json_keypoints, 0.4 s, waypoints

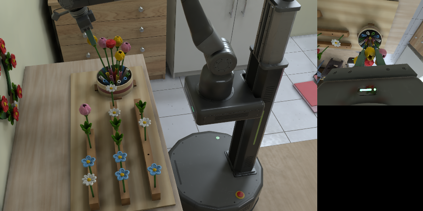R 564 -109 264, -24 0 -97, 17 -98 -4, 29. Base. Camera 505 1095 1030, -12 -71 -69, -98 17 0
{"arm": {"points": [591.9, -108.3, 380.8, 559.3, -84.5, 265.1, 567.7, -132.9, 263.2]}, "base": [0.0, 0.0, 0.000]}

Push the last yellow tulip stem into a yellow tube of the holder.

{"arm": {"points": [589.3, -108.4, 370.9, 557.5, -85.1, 255.1, 565.6, -131.6, 253.2]}}
